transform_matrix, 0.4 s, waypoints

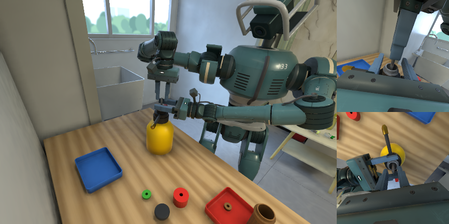R 301 -359 267, 1 0 -100, 9 -100 0, 26. L 300 -368 234, 9 -100 0, -100 -9 0, 50. Base. Camera 851 -161 534, -83 -25 -50, -33 94 7
right matrix: 0.996 0.088 0.008 0.301 0.089 -0.996 -0.003 -0.359 0.008 0.004 -1.000 0.267; gripper: 0.026
left matrix: -0.001 -0.996 0.087 0.300 0.003 -0.087 -0.996 -0.368 1.000 -0.001 0.003 0.234; gripper: 0.050
base: 0.000 0.000 0.000

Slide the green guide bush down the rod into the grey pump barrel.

right matrix: 0.996 0.093 0.007 0.351 0.093 -0.996 -0.007 -0.352 0.007 0.008 -1.000 0.277; gripper: 0.041
left matrix: -0.002 -0.996 0.087 0.296 0.002 -0.087 -0.996 -0.295 1.000 -0.002 0.002 0.234; gripper: 0.086
